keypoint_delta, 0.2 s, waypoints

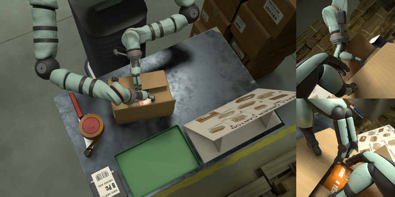R -7 1183 471, -2 99 10, 99 0 16, 81, tips 14 -7 103, 18 89 104, 4 89 106. L -24 1152 526, 11 83 -54, -17 55 82, 29, tips 13 -19 103, 17 -61 106, 3 -61 106. Base. Camera 2092, 2 93 37, 100 -2 0

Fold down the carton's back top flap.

R500502500504499500495499499t500500500i500500500m500498500 L497515515502494482503476476t500507502i500500499m499500500 B500500500
